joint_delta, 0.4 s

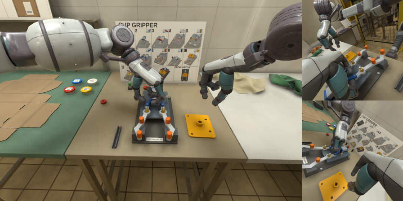R joints 144 65 -97 125 82 -62 35, 663 -193 113, 0 0 -100, 87 50 0, 11, tips 21 36 153, 23 79 155, 8 55 93. L joints -46 144 83 91 135 -71 -62, 700 20 54, -13 -2 -99, 36 93 -7, 11, tips 24 -34 134, 26 -78 136, 9 -54 89. Torso joints 278. Base. Camera 265 2 392, 80 2 -60, 2 -100 0

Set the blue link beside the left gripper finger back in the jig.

R501497501504495496513503t500498501i500502500m500500500 L503500501500502497501499t499499498i500500500m500500504
